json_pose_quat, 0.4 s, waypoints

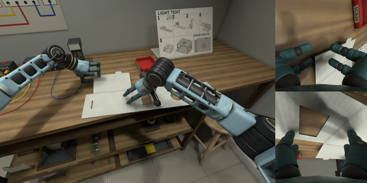R 537 101 25, 39 36 -85, -69 73 0, 112, tips 19 -66 131, 19 66 131, -19 66 131, -19 -66 131. L 612 342 29, 48 -48 -74, 13 -79 59, 32, tips 19 24 109, 19 -24 110, -19 -24 110, -19 24 110. Base. Head 13 43. Camera 132 19 427, 71 16 -69, 22 -98 0
{"right": {"position": [0.537, 0.101, 0.025], "rotation": [0.256, -0.355, 0.893, 0.102], "gripper": 0.112, "thumb": [0.019, -0.066, 0.131], "index": [0.019, 0.066, 0.131], "middle": [-0.019, 0.066, 0.131], "ring": [-0.019, -0.066, 0.131]}, "left": {"position": [0.612, 0.342, 0.029], "rotation": [0.290, 0.922, 0.138, 0.214], "gripper": 0.032, "thumb": [0.019, 0.024, 0.109], "index": [0.019, -0.024, 0.110], "middle": [-0.019, -0.024, 0.110], "ring": [-0.019, 0.024, 0.110]}, "base": [0.000, 0.000, 0.000], "head": [0.220, 0.758]}

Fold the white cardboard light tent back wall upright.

{"right": {"position": [0.539, 0.101, 0.017], "rotation": [0.259, -0.356, 0.893, 0.096], "gripper": 0.101, "thumb": [0.020, -0.063, 0.132], "index": [0.019, 0.061, 0.133]}, "left": {"position": [0.617, 0.324, 0.039], "rotation": [0.306, 0.909, 0.103, 0.263], "gripper": 0.022, "thumb": [0.019, 0.020, 0.108], "index": [0.019, -0.020, 0.107], "middle": [-0.019, -0.020, 0.107], "ring": [-0.019, 0.019, 0.107]}}
